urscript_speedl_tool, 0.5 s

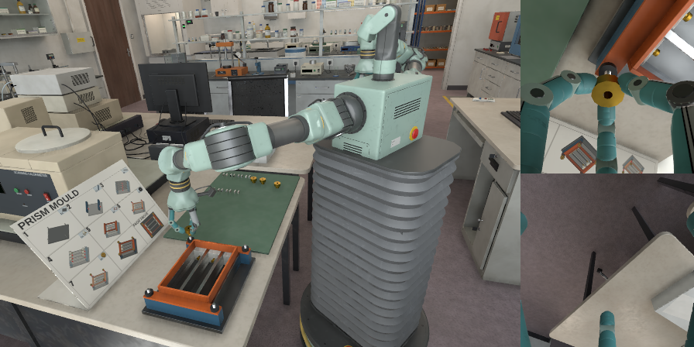R 441 319 1380, 0 100 0, -99 0 12, 142, tips 0 -82 147, 71 41 147, -71 41 147. L -263 583 808, 0 100 1, 72 1 -70, 21, tips 0 19 145, 15 -10 146, -15 -10 146. Base. Camera 692, -3 44 90, 100 6 0

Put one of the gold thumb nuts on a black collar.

speedl(in_tool([0.000, 0.000, 0.000, 0.00, 0.00, 0.00]), a=5) # right
rq_move(0) # right
set_thumb([0.000, 0.000, 0.000]) # right
set_index([0.000, 0.000, 0.000]) # right
set_middle([0.000, 0.000, 0.000]) # right
speedl(in_tool([-0.003, -0.002, 0.028, -0.02, 0.01, 0.00]), a=5) # left
rq_move(218) # left
set_thumb([0.000, 0.000, 0.000]) # left
set_index([0.000, 0.000, 0.000]) # left
set_middle([0.000, 0.000, 0.000]) # left
set_base([0.000, 0.000, 0.000])
